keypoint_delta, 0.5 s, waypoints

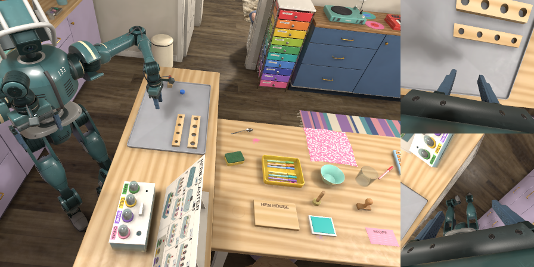R -478 706 625, 0 100 0, -66 0 -75, 110. L -150 950 1104, 12 99 -2, -15 -1 -99, 50. Base. Camera 1084, 5 72 69, 100 -7 0

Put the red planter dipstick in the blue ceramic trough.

R500500500500501499500500499 L529511693507501508456501506 B500500500
